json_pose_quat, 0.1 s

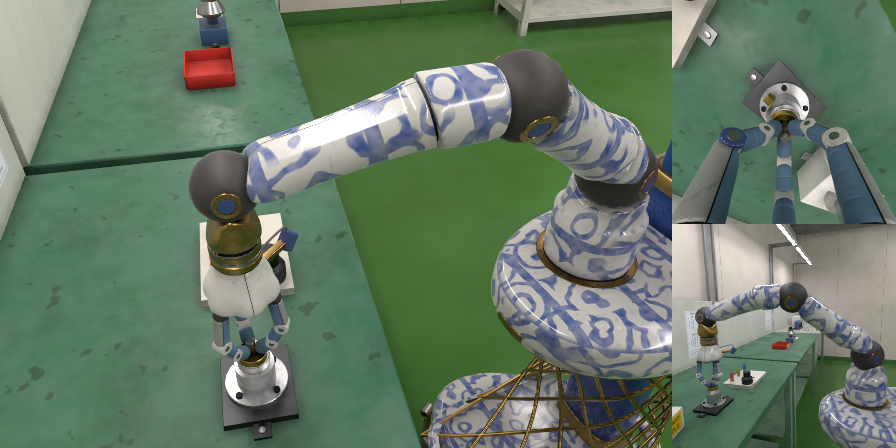R 636 3 949, 0 0 -100, -2 100 0, 10, tips 0 -11 146, 11 7 146, -12 7 146. Camera 728 509 1559, -30 -71 -63, -92 40 -1
{"arm": {"position": [0.636, 0.003, 0.949], "rotation": [0.002, 0.011, -1.000, 0.001], "gripper": 0.010, "thumb": [0.000, -0.011, 0.146], "index": [0.011, 0.007, 0.146], "middle": [-0.012, 0.007, 0.146]}}

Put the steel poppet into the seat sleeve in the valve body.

{"arm": {"position": [0.636, 0.002, 0.962], "rotation": [0.002, 0.022, -1.000, 0.002], "gripper": 0.013, "thumb": [0.000, -0.013, 0.146], "index": [0.012, 0.007, 0.146], "middle": [-0.013, 0.008, 0.146]}}
